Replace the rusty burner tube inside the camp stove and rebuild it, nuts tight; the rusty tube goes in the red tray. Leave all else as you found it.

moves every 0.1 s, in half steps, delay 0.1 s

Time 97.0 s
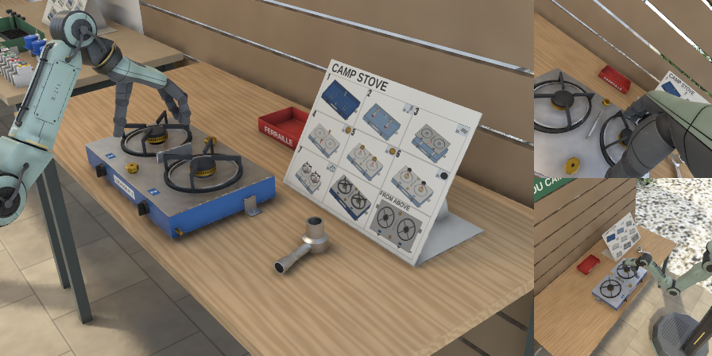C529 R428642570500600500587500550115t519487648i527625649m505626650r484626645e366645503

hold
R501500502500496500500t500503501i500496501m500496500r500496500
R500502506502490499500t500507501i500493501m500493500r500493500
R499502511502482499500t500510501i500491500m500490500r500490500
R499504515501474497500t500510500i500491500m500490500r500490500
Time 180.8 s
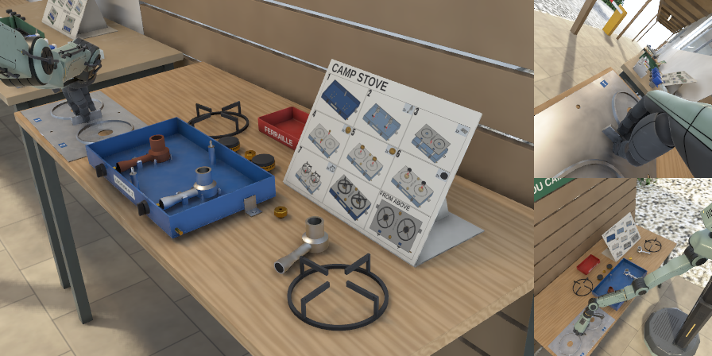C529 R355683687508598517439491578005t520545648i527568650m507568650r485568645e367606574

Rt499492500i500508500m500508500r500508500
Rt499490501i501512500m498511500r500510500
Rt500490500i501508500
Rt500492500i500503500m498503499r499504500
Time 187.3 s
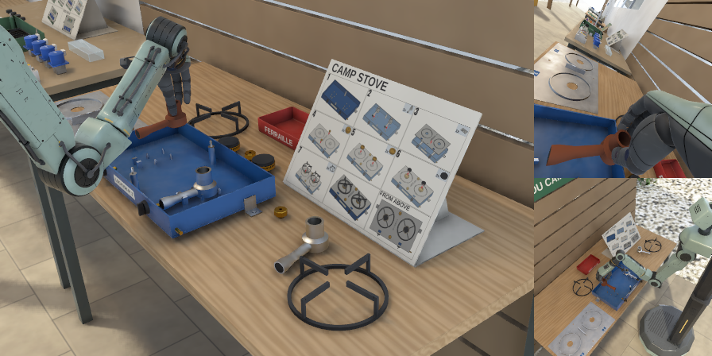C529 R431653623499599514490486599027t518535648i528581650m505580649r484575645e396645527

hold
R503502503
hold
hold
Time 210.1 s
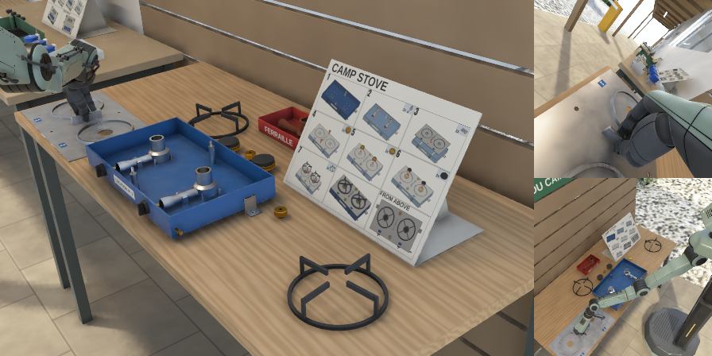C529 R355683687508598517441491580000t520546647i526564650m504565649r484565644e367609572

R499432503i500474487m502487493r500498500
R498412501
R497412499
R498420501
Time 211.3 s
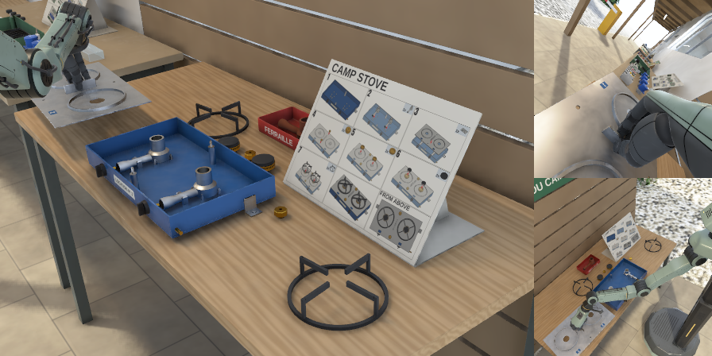C529 R355659688508598518441491580000t521546647i526565650m505564649r484564644e367611570

R526492464500498500500
R542492444
R557490431
R564492420500498500500
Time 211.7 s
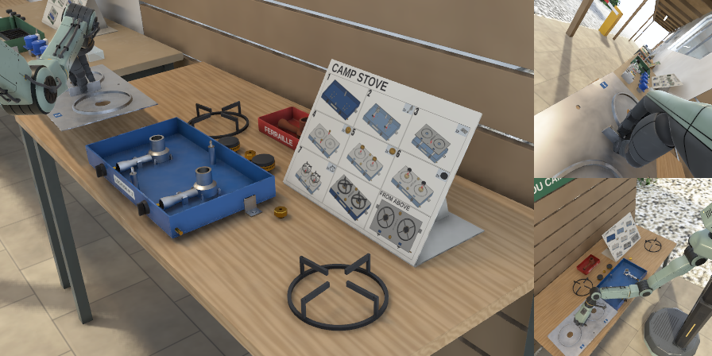C529 R363658677508598518440490580000t521546647i526565650m505564649r484564644e371621561

R565492417
R565492417498498501500
R565492417
R565492417498498501500
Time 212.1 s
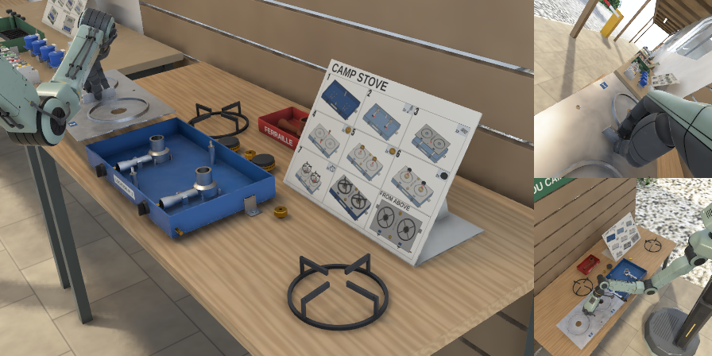C529 R378658659508598519439490579000t521546647i526565650m505564649r484564644e376632548

R565492417
R565492417498498501500t502539480i499473486r500499500
R565494415
R565494415498498501500
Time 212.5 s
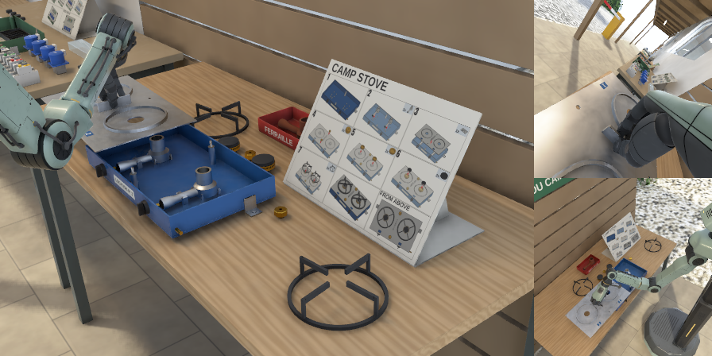C529 R392657641507598519438489578000t521546647i528564650m505564649r484565645e381638536

R565494417
R565492417498498501500
R565492417
R565494417497498499500
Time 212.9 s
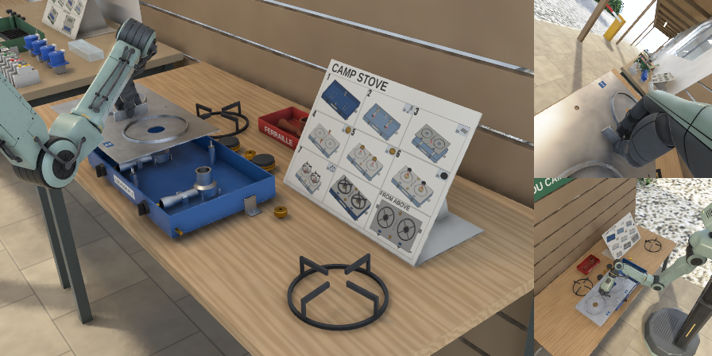C529 R406657623506598519437488577000t521546647i528564650m505564649r484565645e385642526

R565492417497496499500
R565494417
R565494417498498501500
R563492418
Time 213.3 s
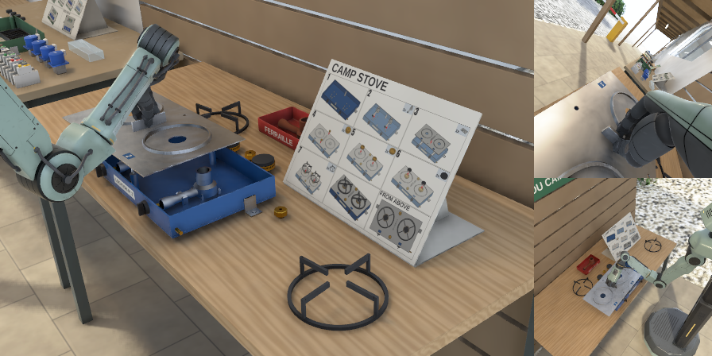C529 R421656605506598519436489576000t521546647i528564650m505564649r484565645e390644518

R562494420496498501500
R553502432
R539508447
R522518470
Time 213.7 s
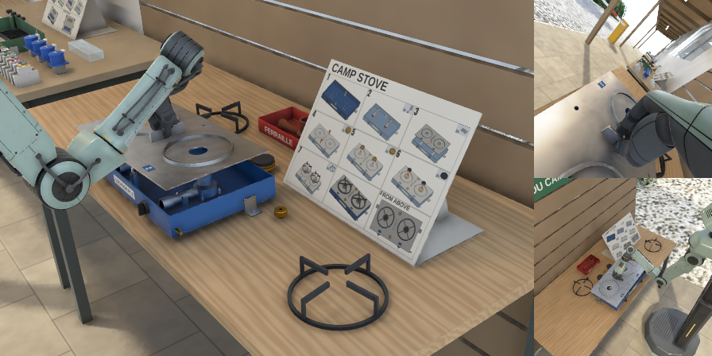C529 R433657590505598519435489575000t521546647i528564650m505564649r484565645e393644513

R507524489
R501514497t501539480m502486492
hold
hold
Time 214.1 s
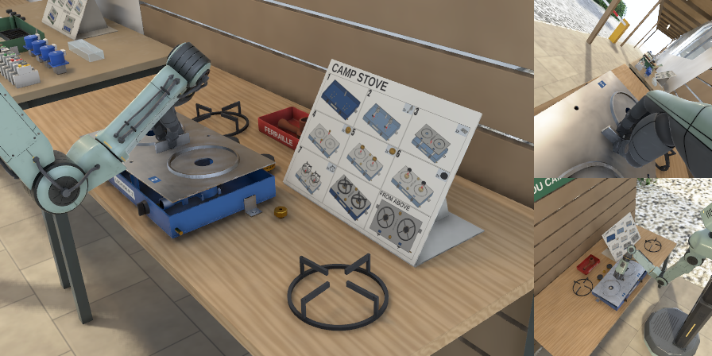C529 R434662589505598518435489575000t521546647i528564650m507564649r484565645e393644512

Rm499487493
hold
hold
R497494499502500499500
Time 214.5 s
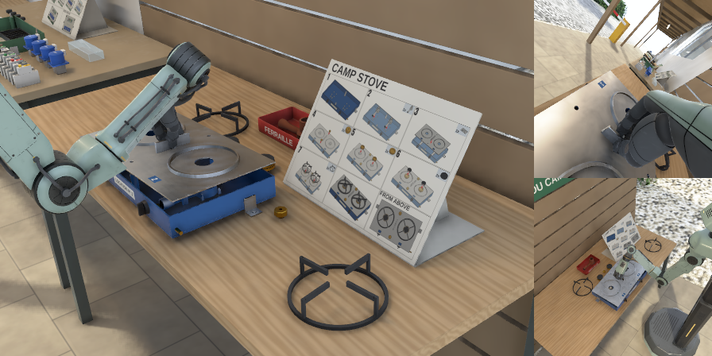C529 R434661589505598518435490575000t521546647i528564650m506564649r484565645e393644512

R499496498502502499500
R499496498502506499500
R499496498504506499500
R497496499503504497500
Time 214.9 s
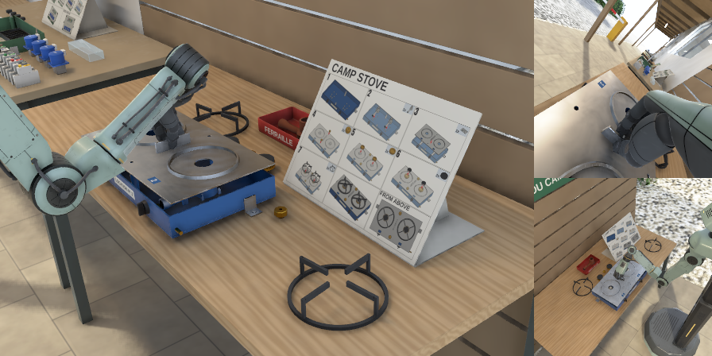C529 R434662589506598520437488577000t521546647i528564650m505564649r484565645e391645511

R497496499501504497500
R499502498
R499510498
R499514498
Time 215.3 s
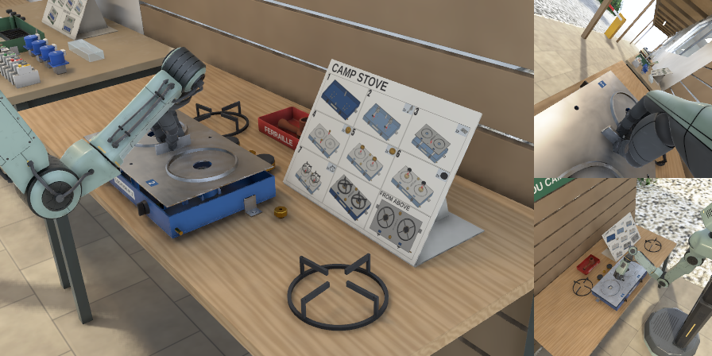C529 R434664589507598520439489578000t521546647i528564650m505564649r484565645e390646510

R499514498
R499512498
R497510499
R499504498
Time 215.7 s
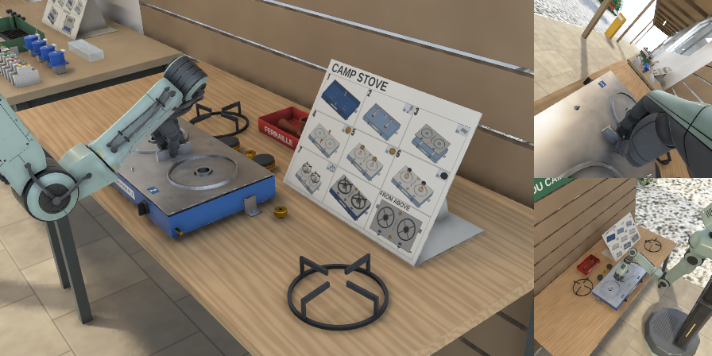C529 R434668589507598520439489578000t521546647i528564650m505564649r484565645e388646509

Rt500539480m501487492
hold
hold
R500504500t499521492i498486494m500493496r500499500
Rt499500500i500499500m499500500r500499500
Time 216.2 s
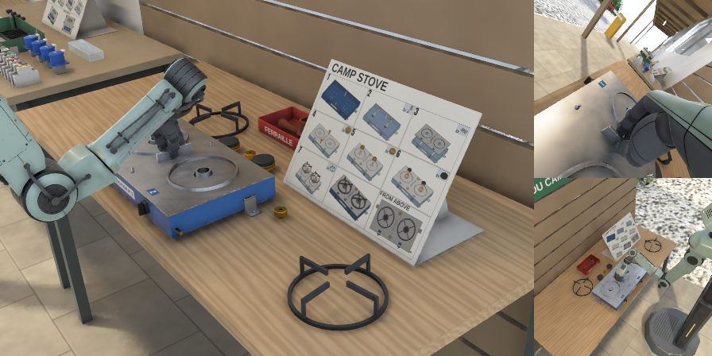C529 R434668589507598520439488578000t521546648i528564650m506564649r484565645e388646509

Rt500499500i500501500r500501500
Rm500501500
R500504500t500500499i500501500r500502500
R499500498
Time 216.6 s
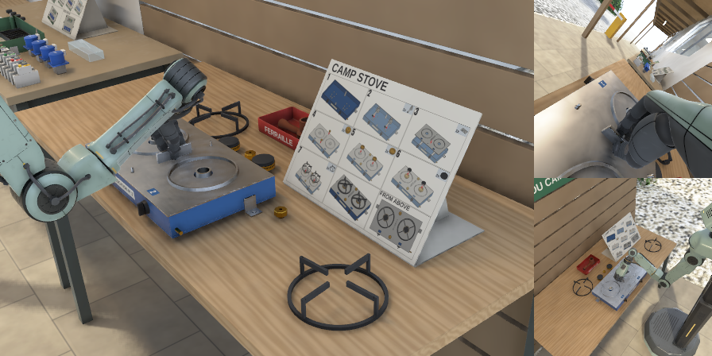C529 R434668589507598520439489578004t521543648i528566650m506566650r484566645e388646509

R499482498t500497500i501504500m500504500r500504500
R503460497t500492501i500509499m500510500r500508500
R519448487499506503500t499489501i499512499m500513500r500511500
R536452475497514503500t499498501i499503500m500503500r500503500
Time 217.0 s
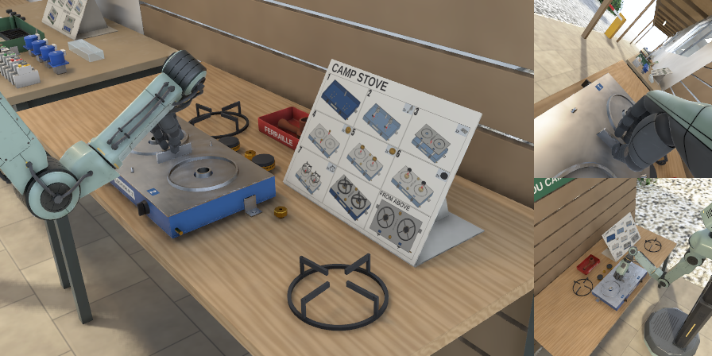C529 R435661587507598520440488579020t520536648i528575649m506576649r484575645e391645510

R560474457495524504500t499498500i499502500m500501500r500503500
R578498443494530506500t500496500i500503500m500503500r500504500
R585508438494532506500t500492500i500508500m500508500r500509500
R587510438491534505500t500490500i500510500m500510500r500510500
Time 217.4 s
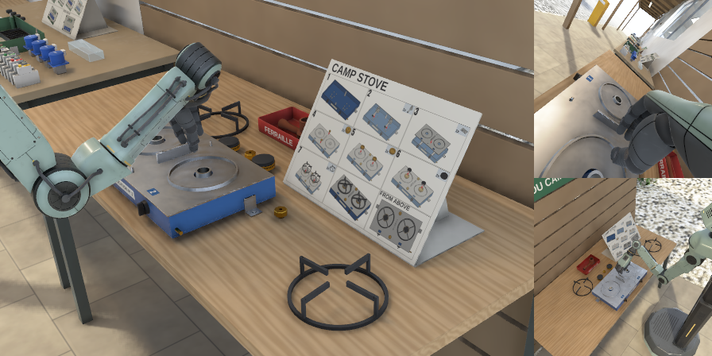C529 R451659576507599514459489591030t520531648i527580650m506580650r484581645e397644507

R587510438491534505500t500494500
R589512437493534504500
R589510439493534504500
R587510439493534504500
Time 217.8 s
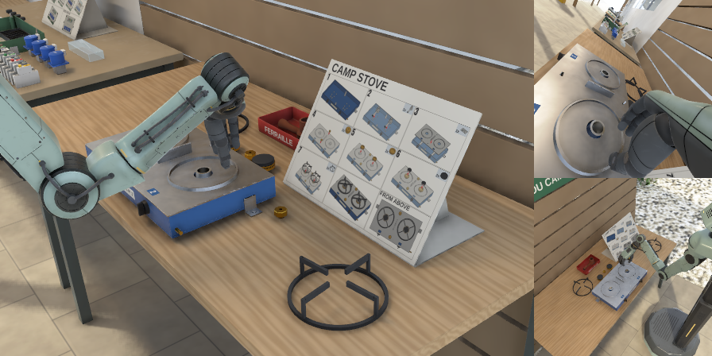C529 R471661561504600508484493599043t519525648i527587649m506587650r484587645e404642503

R587512438491534505500
R587516438491532505500
R577530445492528503500
R563546456494524502500
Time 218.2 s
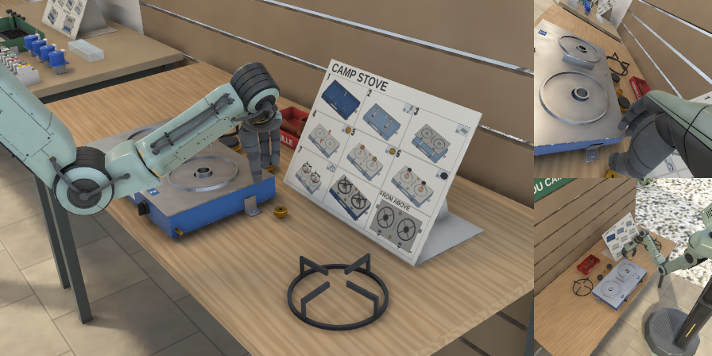C529 R489665548500600502509498600043t519525648i527587649m506587650r484588645e412638499

R541548472496516501500
R519540487499508498500
R507522496499504498500
hold
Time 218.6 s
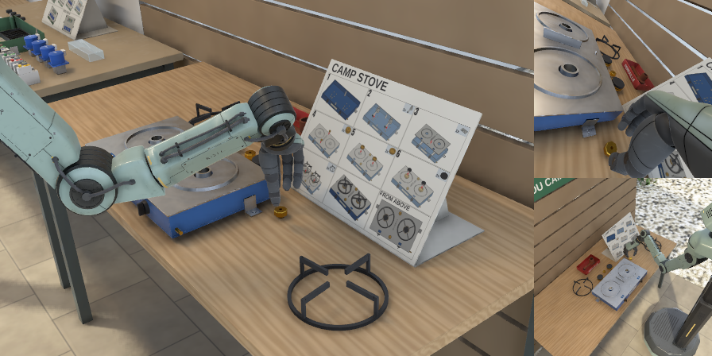C529 R495674543499600500517500599043t519525648i527587649m506587650r484588645e413637498

R500500500499500498500
hold
R499504503
R498514501
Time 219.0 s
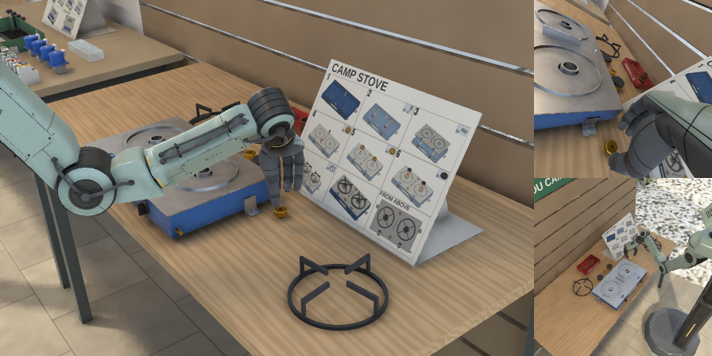C529 R495674543500600500517500599043t519525648i527587649m506587650r484588645e413638498

R500526500t500502500m500499500r500499500
R500532500t500506500i500496500m500495500r500495500
R500534500t500509500i500493500m500492500r500492500
R500532500t500510500i500490500m500490500r500490500
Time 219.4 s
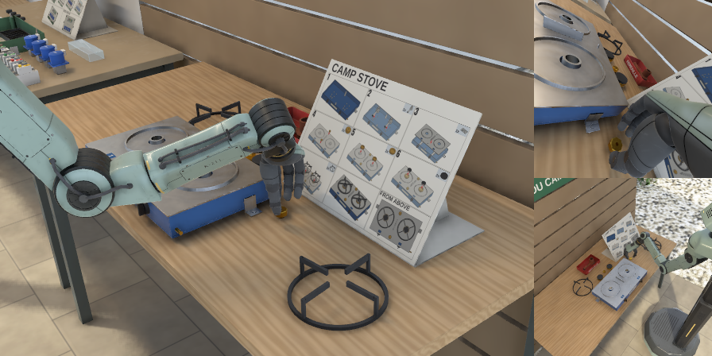C529 R495681543500600500517500599033t519531648i527583650m506582650r484583645e412638498

R500526500t500510500i500490500m500490500r500489500
R500514500t500510500i500489500m500490500r500490500
Rt500499500i500499500m499500500r500496500
Rt500506498i500499499m500500499
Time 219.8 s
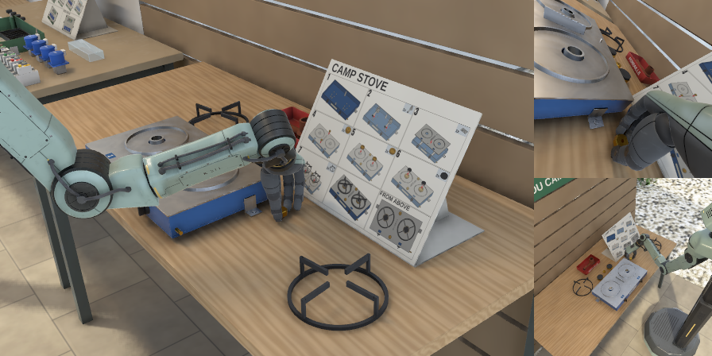C529 R495684544500600500517500599020t520536650i528575651m505575651r484571645e411639498

Rt501514495i499495498m500498498
Rt502518494i499492497m501495498
Rt501516495
R500498500t501516495i500489497m500492497r500498500
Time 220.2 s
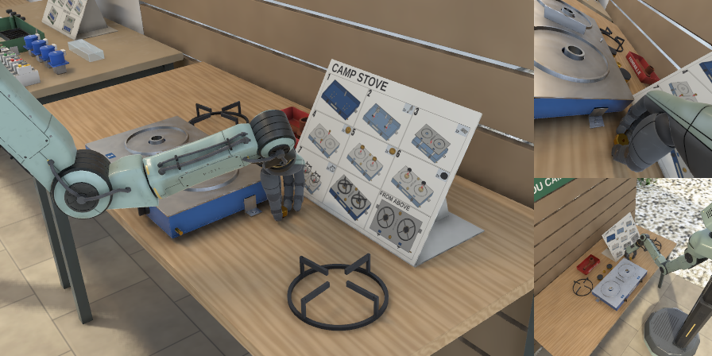C529 R495684543500600500517500599018t520539648i527576650m505576650r484572645e411639498

R499482503t500510497i500492498m500494498
R497460505
R492434513
R483422527t501512497
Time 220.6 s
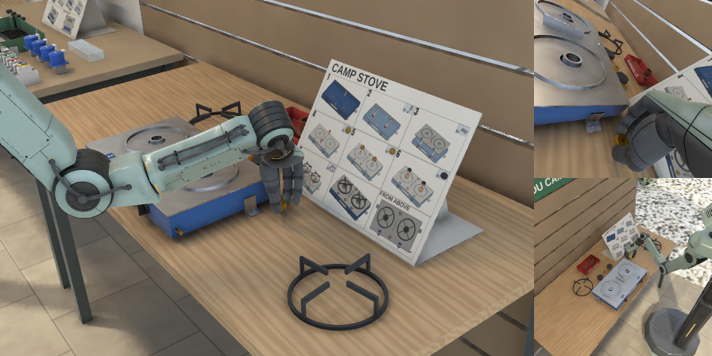C529 R494676545500600500517500599019t520538648i527575650m505576650r484570645e412638498

R471428545t501514496i499492498m500493498
R458442564t501516495i499490497
R450466578t501517495
R447486583i500490497
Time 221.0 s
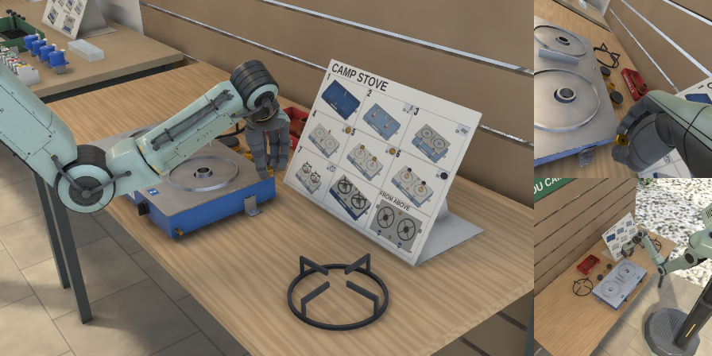C529 R486663558500600500517500599018t519538648i527575650m505575650r484570645e410639504

R446496585m501493497
R444496586
R444496586
R445494583
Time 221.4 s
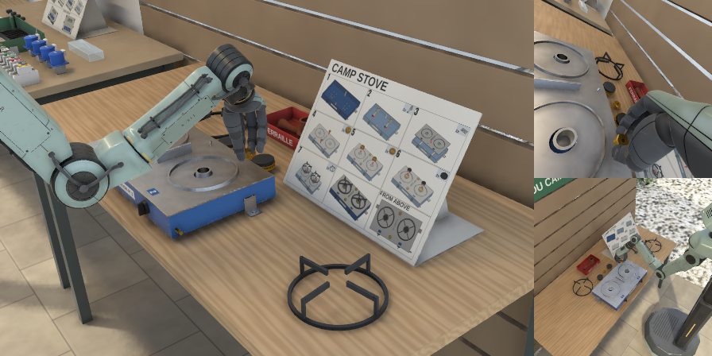C529 R473662577500600499517501599018t519538648i527575650m505575650r484570645e404640511

R444494584t501514496i500492497
R445494583t501512497i500493498m500494498
R449496580t501511497i499494498
R454498572t501513497
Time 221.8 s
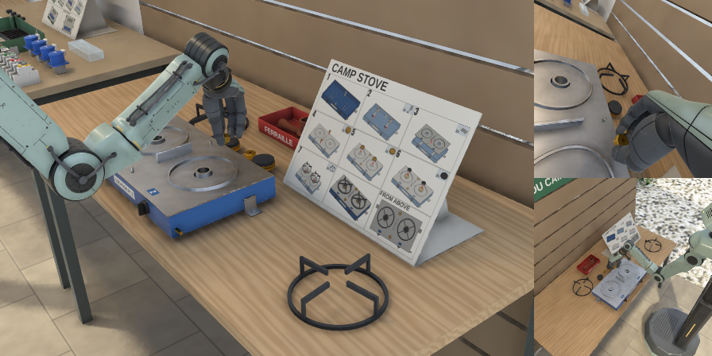C529 R461661596500600499517501599019t519538648i528575649m505575650r484570645e400640518

R468504549t501515496i499492498
R483512527t501517495i500491497m501493497
R494510508i500490497
Rt501511497i500493498m501494498
